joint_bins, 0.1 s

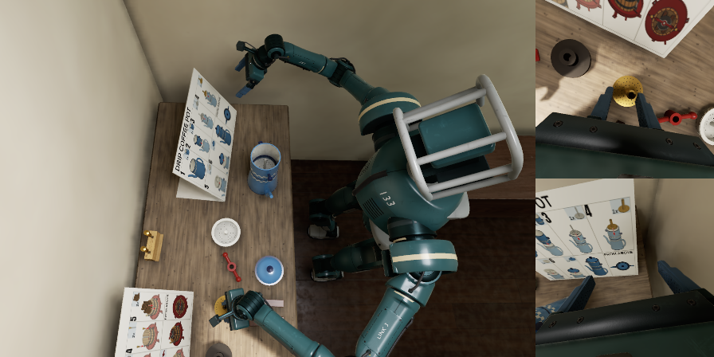R joints 22 58 4 101 -121 86 5, 510 -471 247, 57 2 -82, 3 -100 0, 110. L joints 79 55 -98 93 -116 61 56, 551 321 94, 36 7 -93, 17 -99 -1, 40. Torso joints 438. Base. Camera 487 318 1250, -7 -37 -93, -100 3 6

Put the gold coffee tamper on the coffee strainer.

128 128 128 128 128 128 128 255 125 123 128 124 126 126 131 93 128 128 128 128
